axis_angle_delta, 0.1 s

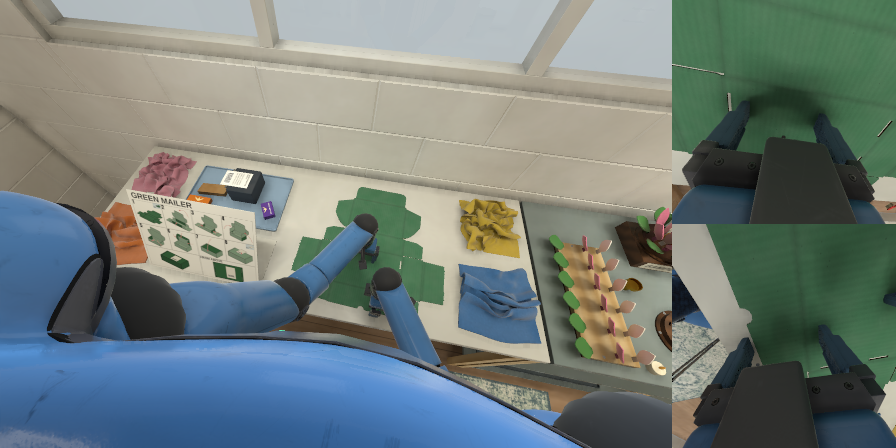R 341 -64 15, 5 0 -100, 100 0 5, 94. L 483 20 15, 0 0 -100, 0 -100 0, 94. Base. Head 13 60. Camera 90 16 906, 49 12 -86, 23 -97 0

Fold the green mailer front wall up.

right position: 1.2 0.0 -0.3; rotation: 0.16 -0.97 0.19 0.1
left position: 0.0 0.0 -1.2; rotation: -0.02 0.99 -0.11 0.1; gripper: 9.4
base: 0.0 0.0 0.0
head: -0.1 0.0
